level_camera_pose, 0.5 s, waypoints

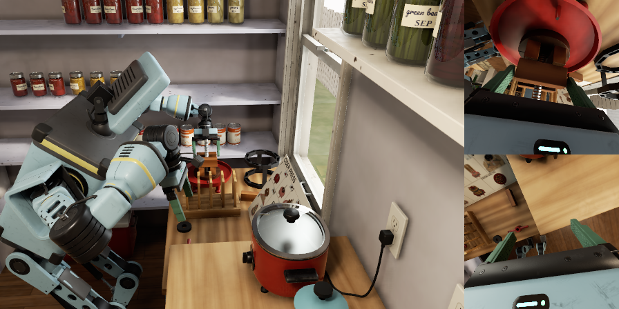R -125 635 924, 26 97 -2, -8 0 -100, 110. L -113 866 1680, 7 77 -64, 99 0 10, 102. Base. Camera 1004, 0 46 89, 100 -1 0
R469659481526597498492500400110 L472716670507577436599500510102 B500500500

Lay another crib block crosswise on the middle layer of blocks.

L474706666505579439600500509102
